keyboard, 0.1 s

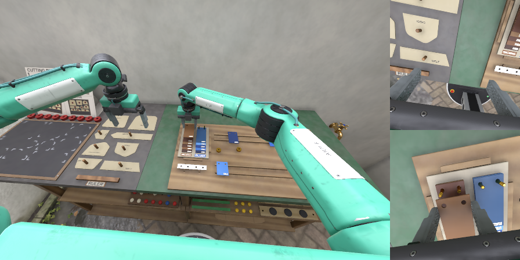R -29 547 553, 1 100 0, 100 -1 -7, 53. L -249 376 392, 0 100 0, 100 0 -7, 110. Base. Camera 1449, 0 72 69, 100 0 0

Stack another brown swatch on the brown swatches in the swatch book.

R> a1 w2 x11
